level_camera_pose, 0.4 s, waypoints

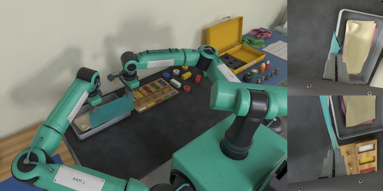R -77 703 821, -7 99 10, -57 -12 81, 2. L -236 704 709, -6 99 11, -58 -13 81, 2. Base. Camera 1748, 0 65 76, 100 0 0
R481676455493599510443488581002 L441676427494599511442487581002 B500500500

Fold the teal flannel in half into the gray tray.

R469676462489598515443481580000 L430676434489598516443481580000
